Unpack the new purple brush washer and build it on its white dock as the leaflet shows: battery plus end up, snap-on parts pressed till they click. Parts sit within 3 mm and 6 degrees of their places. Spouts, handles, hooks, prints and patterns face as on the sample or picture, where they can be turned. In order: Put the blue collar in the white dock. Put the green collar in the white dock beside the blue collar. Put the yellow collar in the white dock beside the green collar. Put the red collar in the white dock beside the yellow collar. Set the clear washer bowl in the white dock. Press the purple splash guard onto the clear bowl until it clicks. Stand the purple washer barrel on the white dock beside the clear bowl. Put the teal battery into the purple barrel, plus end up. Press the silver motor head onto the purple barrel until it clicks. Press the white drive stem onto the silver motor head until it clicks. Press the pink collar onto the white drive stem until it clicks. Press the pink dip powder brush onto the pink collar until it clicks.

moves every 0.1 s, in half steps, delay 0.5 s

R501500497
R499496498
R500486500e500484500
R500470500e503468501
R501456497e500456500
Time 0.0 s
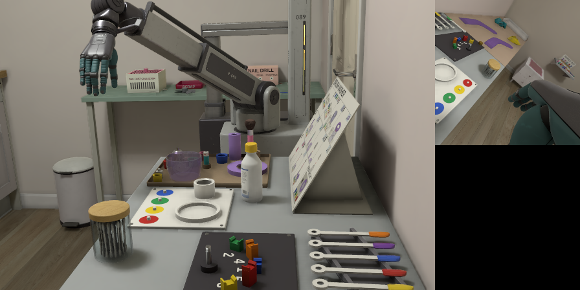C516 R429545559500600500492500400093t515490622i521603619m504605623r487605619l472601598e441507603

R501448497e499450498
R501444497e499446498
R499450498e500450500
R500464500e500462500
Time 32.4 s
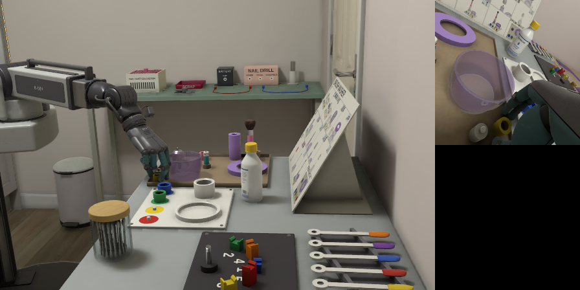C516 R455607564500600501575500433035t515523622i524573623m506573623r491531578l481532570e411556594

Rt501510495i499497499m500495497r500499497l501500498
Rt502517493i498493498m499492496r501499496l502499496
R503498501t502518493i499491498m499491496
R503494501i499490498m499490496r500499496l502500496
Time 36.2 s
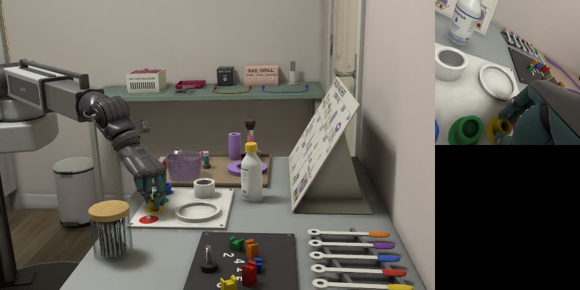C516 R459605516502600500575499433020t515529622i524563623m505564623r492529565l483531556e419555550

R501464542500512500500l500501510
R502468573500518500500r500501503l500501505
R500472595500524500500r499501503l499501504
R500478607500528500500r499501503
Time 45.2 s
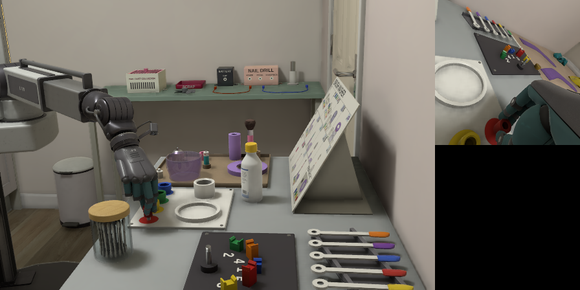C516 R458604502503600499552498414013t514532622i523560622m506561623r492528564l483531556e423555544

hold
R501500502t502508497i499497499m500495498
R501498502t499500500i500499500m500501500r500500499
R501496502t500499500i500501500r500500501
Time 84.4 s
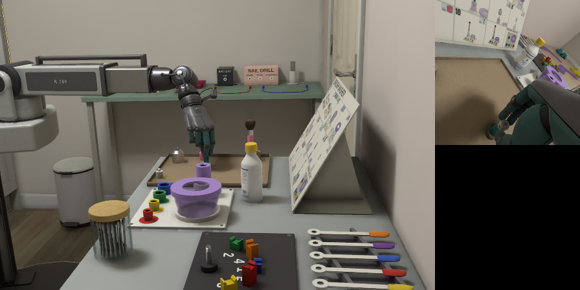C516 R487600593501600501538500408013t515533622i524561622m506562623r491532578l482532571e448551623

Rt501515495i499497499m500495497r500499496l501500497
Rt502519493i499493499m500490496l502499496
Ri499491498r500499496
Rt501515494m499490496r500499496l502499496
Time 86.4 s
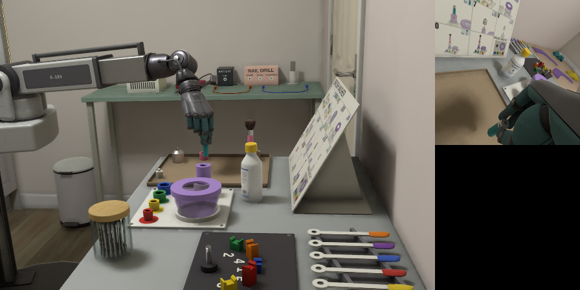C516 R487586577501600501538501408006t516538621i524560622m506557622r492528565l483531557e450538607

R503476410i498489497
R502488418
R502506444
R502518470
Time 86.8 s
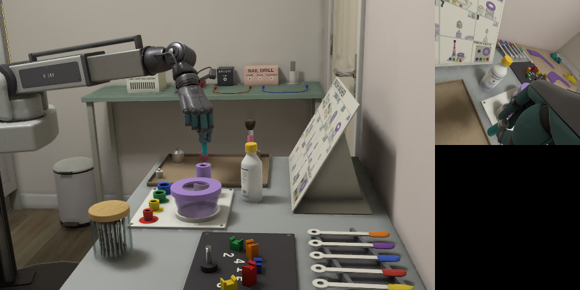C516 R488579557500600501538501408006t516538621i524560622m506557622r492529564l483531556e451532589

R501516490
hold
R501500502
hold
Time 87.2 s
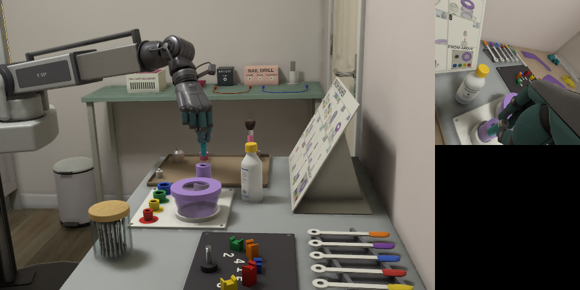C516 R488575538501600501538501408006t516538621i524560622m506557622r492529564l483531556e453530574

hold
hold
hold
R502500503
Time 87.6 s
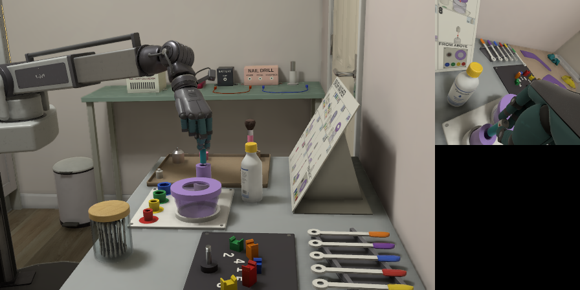C516 R488578536501600501538500408006t516538621i524560622m506557622r492529564l483531556e453531573

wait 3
R499500503497500499500
R498504504496500498500
R499508506
R500512504499500498500
R499512503
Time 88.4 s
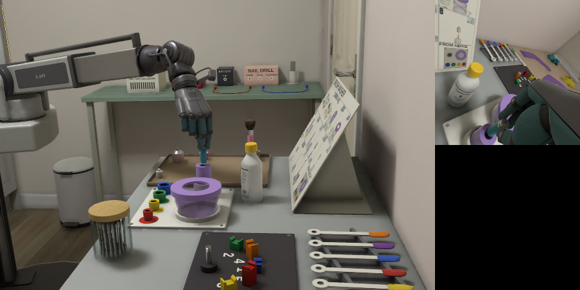C516 R488578536501600501538500408006t516538621i524560622m506557622r492529564l483531556e453531574

R501512502
R501512502
R501510502
R500510500
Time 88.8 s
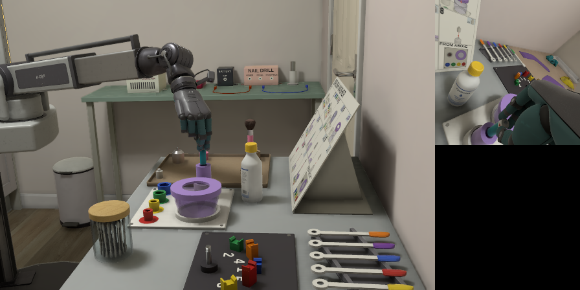C516 R488579537502600499538498408006t516538621i524560622m506557622r492529564l483531556e452533575

R500510500
R501512502t500517493m500493497
R501512502
R501512502
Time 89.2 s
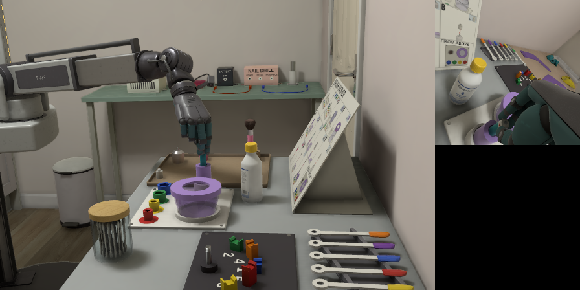C516 R488582537502600499538498408006t516538621i524560622m506557622r492529564l483531556e451536575

R501510502
R501510502
R503510501
R503512501
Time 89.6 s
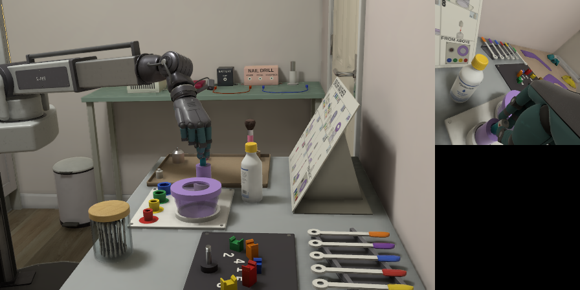C516 R487584537502600499538498408006t515538621i524560622m506557622r492529564l483531556e451538575

R501510502
R501506502
hold
R500502500
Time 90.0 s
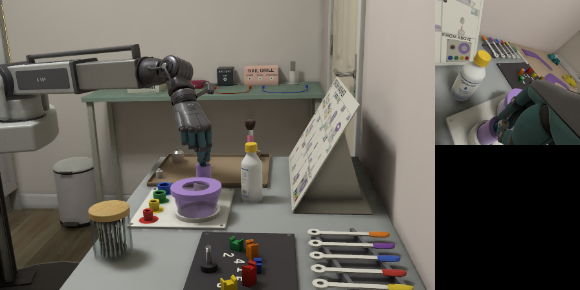C516 R488587537502600499538498408006t515538621i524560622m506557622r492529564l483531556e451540575

hold
Rt500513495i498491498m500494498
R501500502t500505498i499497499m500498499
R501498502t500499500i500501500m500501500r500499500
R503496501r500500501
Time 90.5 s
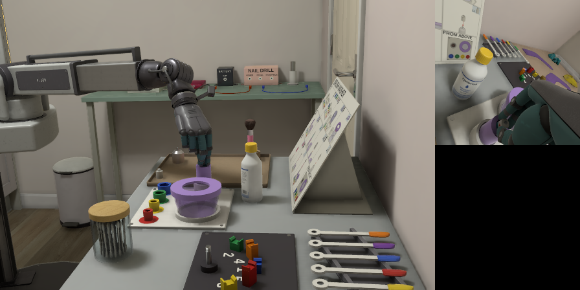C516 R487588537502600499538498408006t515538621i524560622m506557622r492529564l483531556e451541575

R503494501i500501500m500501500r500501500
R501494502t500500499i500501500m500501500r500501500
R501492502t500498500i500504500m500503500r500500499
R501486502497500499500t500492500i500510500m500509500r500500503l500500502
R501480502t500489501i500512500m500511500r499500503l500500505
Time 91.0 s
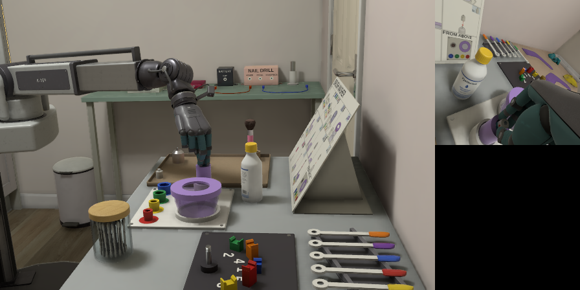C516 R487588537502600499538498408009t515536622i524561623m506558623r492528564l483531556e451541575

R497470514500500500500t500487500i500512499m500512500r499502510l500501510
R491462534t500488500i500511499m500511500l500501506
R482476564t500490500i500508500m500509500r499501506
R474498588501500502500i500504500r500501503l500500504
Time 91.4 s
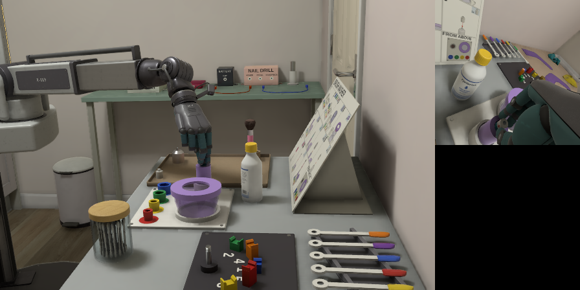C516 R488586537502600498538498408013t515535621i524564623m506561623r493529565l483531557e451539576

R470514601i499500500r500501503l500501506
R471522602i500498500
R469526603i500498500
R471526602
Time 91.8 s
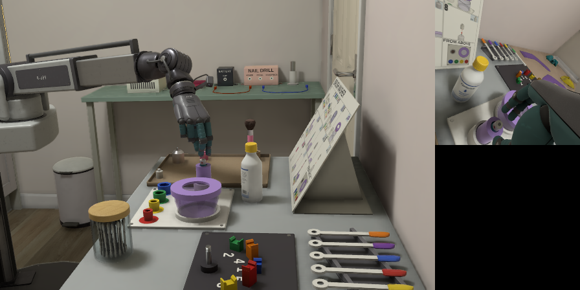C516 R486580542503600498538497408042t515520622i524579623m506576623r492531574l483531565e449534582

R471524602502500503500
R471524602
R471526602
R470526601
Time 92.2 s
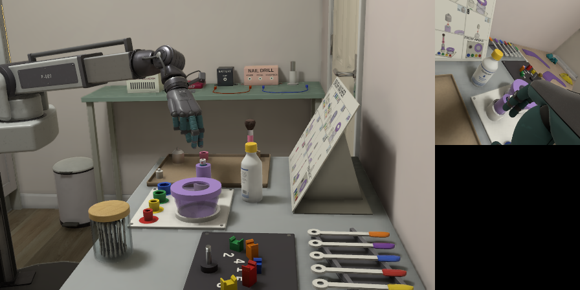C516 R479583563502600498538497408049t515516622i523581623m506579623r491532578l482532570e441538601

R472524597504500502500
R475522590
R480518572
R487512549
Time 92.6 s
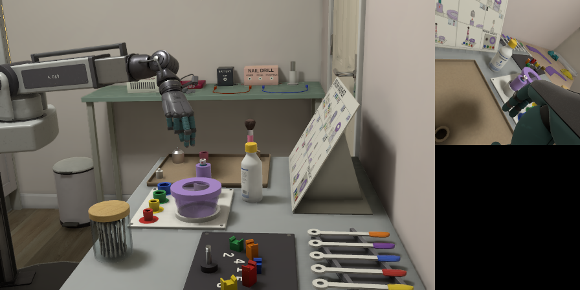C516 R472588585501600498538498408049t515516622i524580623m506579623r491532578l482532570e433542620

R495506525
hold
hold
hold
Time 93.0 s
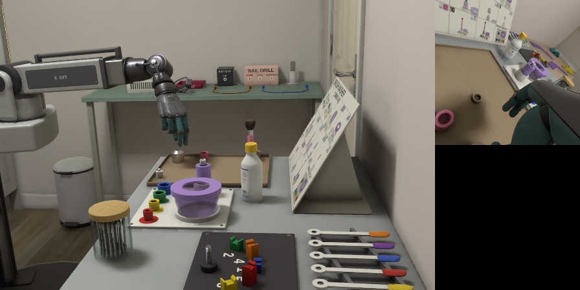C516 R466593605501600499538499408049t515516622i524580623m506579623r491532578l482532570e427546636

hold
hold
hold
R502502499
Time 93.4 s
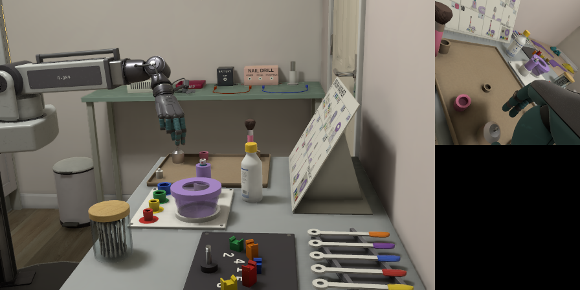C516 R465594610500600500538500408049t515516622i524580623m506579623r491532578l482532570e426546638

hold
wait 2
R500516500
R502532499
R502540499
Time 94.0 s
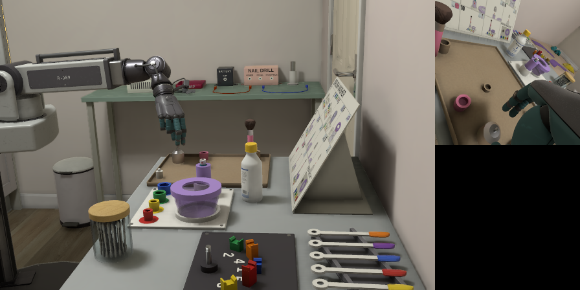C516 R465595610500600500538500408049t515516622i524580623m506579623r491532578l482532570e426546638

R502540499
R501534502
R501530502
R502518499
R502506499
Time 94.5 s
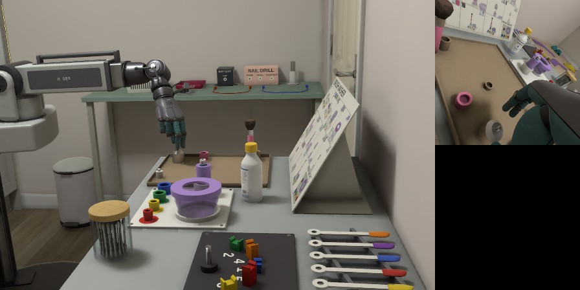C516 R465599609500600500538500408049t515516622i524580623m506579623r491532578l482532570e426551638

hold
hold
Rt500501500i500498500m500498500
Rt500504500i500495500m500495500
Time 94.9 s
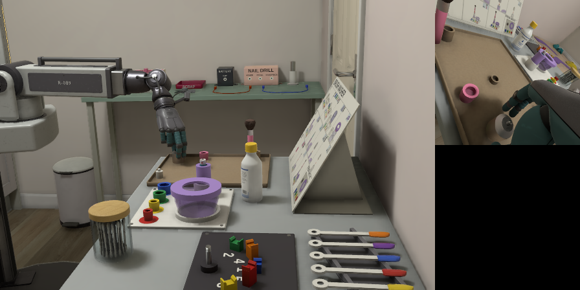C516 R465606610500600500538500408049t515516622i524580623m506579623r491532578l482532570e426556638

Rt500508500i500492500m500491500
Rt500510500i500490500m500490500
Rt500508500i500489500m500489500
Rt500508500i500495500m500495500
Rt500504499m500498499
Rt501515495i499495498m500494497r500499496l500500498
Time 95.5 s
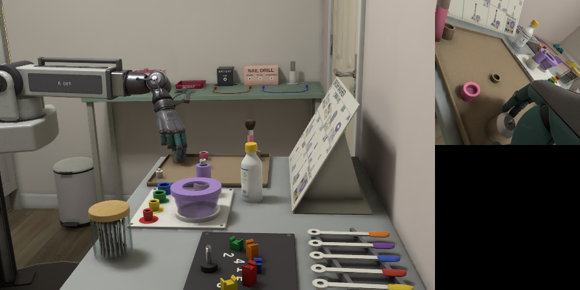C516 R465606609500600500538500408044t515518622i524576623m506576623r491532578l482532570e426555638

Rt502523491i498489497m499488495l501499496
Rt503525491i498487497m499487495r500499496
Rt503525491i498485497m499486495r500499496l502500496
R502496499r500499496l502500496
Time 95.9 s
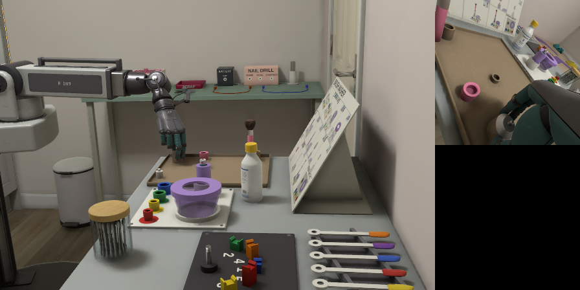C516 R465606609500600500538500408031t515523623i524569623m506569624r491532578l482532570e426555638

R503490498m500486495r500499496l501500496
R506480487t502525491r500499496l501499496
R511472469r500499496l500499496
R518464443r500499496
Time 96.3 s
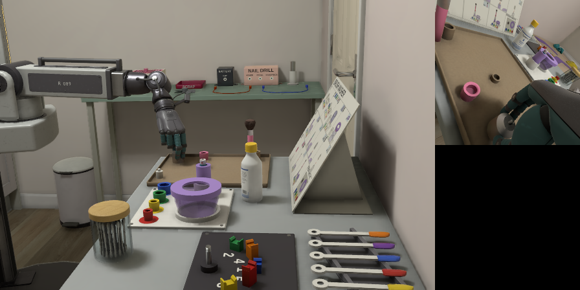C516 R465606609500600500538500408029t515525621i524569623m506569623r492531575l483531566e426555638

R525460422r500499496l500500498
R529462409r500500496
R531464408
R531464408r500500496l500501499
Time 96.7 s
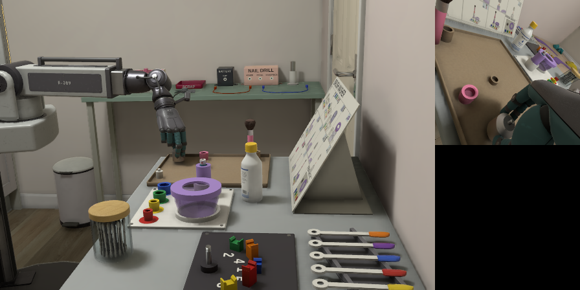C516 R465603607500600500538500408029t515525622i524568623m506568623r492530570l484531561e427552635

R529464409
R529466409
R531464408
R529466409
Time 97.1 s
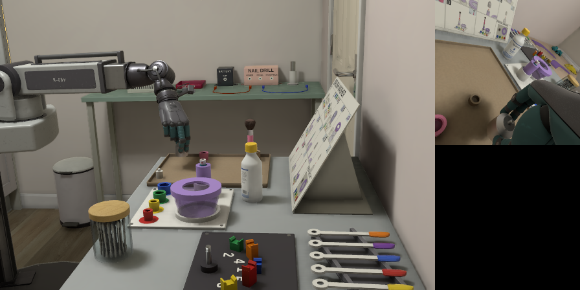C516 R471595591500600501538500408029t515525622i524568623m506568623r492529566l483530558e434545620

R528466410
R529464409
R531466411
R529476412
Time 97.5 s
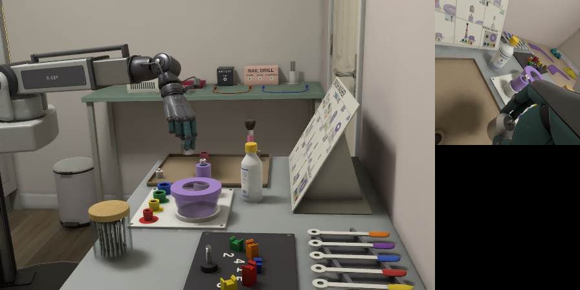C516 R477587571500600501538501408029t515525622i524568623m506568623r492529564l483531556e441539603

R526486419
R519504445
R512518471
R503516491
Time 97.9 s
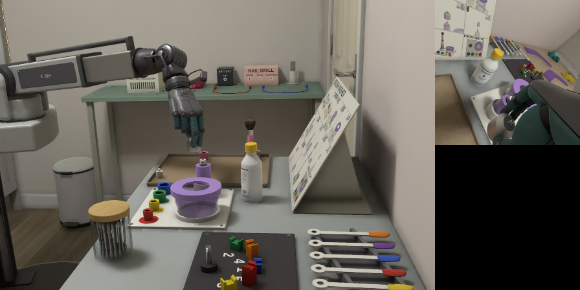C516 R483579551500600501538501408029t515525622i524568623m506568623r492529564l483531556e448532585

hold
R501500502
hold
hold
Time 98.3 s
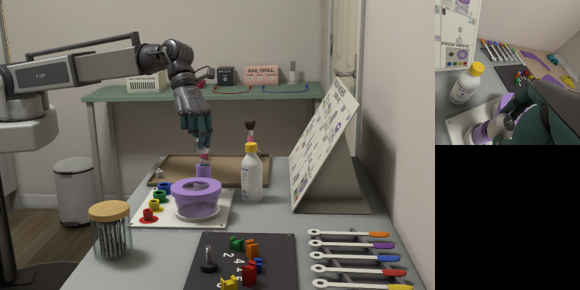C516 R488578537500600501538500408029t515525622i524568623m506568623r492529564l483531556e453532574

hold
hold
R500500504
hold
hold
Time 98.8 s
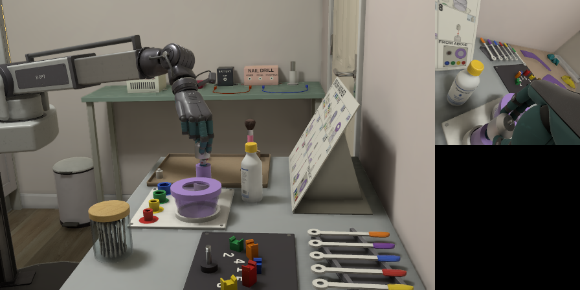C516 R488579536500600500538500408029t515525622i524568623m506568623r492529564l483531556e453533573

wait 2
R501506502
R501510502
R500512500
R500510500499500498500t501525491
R501510502
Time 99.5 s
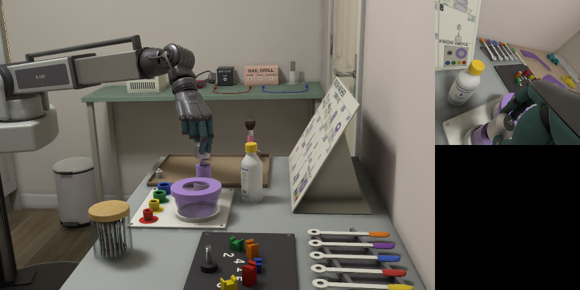C516 R488580536500600500538500408029t515525622i524568623m506568623r492529564l483531556e453533574

R501510502
R503512501
R501512502
hold
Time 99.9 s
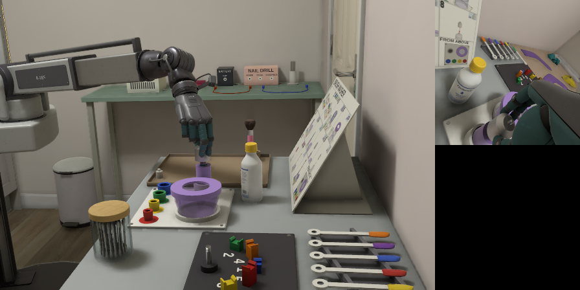C516 R488582536501600500538500408029t515525622i524568623m506568623r492529564l483531556e452535574

R501502502
hold
hold
R500508500
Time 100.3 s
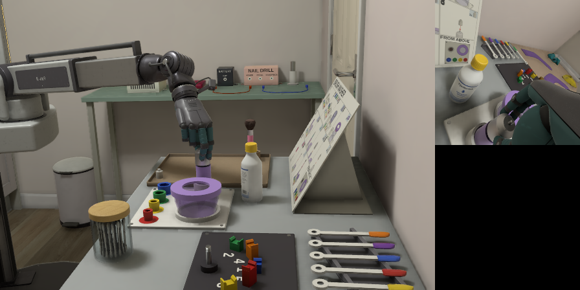C516 R488584536501600500538499408029t514525622i524568623m506568623r492529564l483531556e452538574

R500516500t504532487i498482495m500483493
R501522502t504533486i498481495m500482493
R501526502t504533486
R503528501t504534485m499481492
R503526501
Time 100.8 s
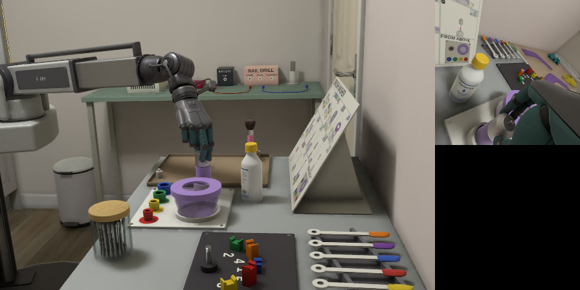C516 R488585536501600499538499408029t514525622i524568623m506568623r492529564l483531556e452538574

hold
hold
R503510501t502518495i498490498m499490497r500500499
R503496501t500500501i500501500m500500501r500500499
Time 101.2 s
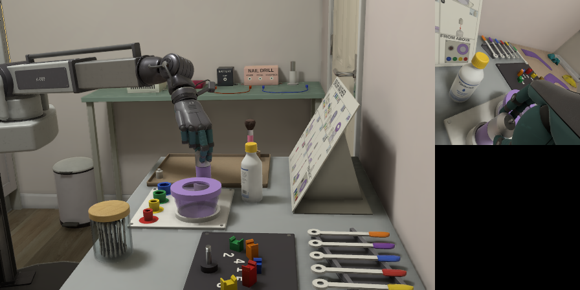C516 R488585536502600499538498408028t515525621i525568623m507568623r492529564l483531556e452539574

R501494502t500499500m500501500r499500500
Ri500501500r499500500
R500494500t500500499i500501500m500501499r500500499
Ri500501500r500500499
R501490502t500496500i500505500m500505500r501500500
R501484502t500493500i499508500m500508500r500501505l500499505
